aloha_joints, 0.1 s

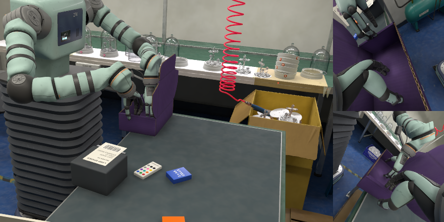R joints 34 53 -28 101 110 -83 -21, 455 -208 907, 2 2 -100, 21 98 2, 33, tips 12 17 104, 18 61 105, 4 64 104. L joints 63 14 -59 76 81 -90 31, 455 -57 855, -15 28 -95, -44 84 32, 66, tips 13 -1 105, 18 -80 104, 3 -79 105. Torso joints 281. Base. Camera 899 -1275 1416, -26 88 -39, 95 30 4
[1.096, 0.241, -1.031, 1.332, 1.422, -1.564, 0.532, 0.82, 0.013, -0.001, 0.105, 0.018, -0.080, 0.104, 0.003, -0.079, 0.105, 0.599, 0.924, -0.492, 1.756, 1.923, -1.456, -0.364, 0.41, 0.012, 0.017, 0.104, 0.018, 0.061, 0.105, 0.004, 0.064, 0.104, 0.281, 0.000, 0.000, 0.000]

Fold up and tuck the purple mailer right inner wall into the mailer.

[1.101, 0.227, -1.039, 1.295, 1.429, -1.570, 0.520, 0.83, 0.013, -0.001, 0.105, 0.017, -0.079, 0.105, 0.003, -0.080, 0.106, 0.591, 0.910, -0.501, 1.725, 1.909, -1.456, -0.387, 0.39, 0.013, 0.017, 0.104, 0.018, 0.062, 0.106, 0.003, 0.060, 0.105, 0.279, 0.000, 0.000, -0.001]
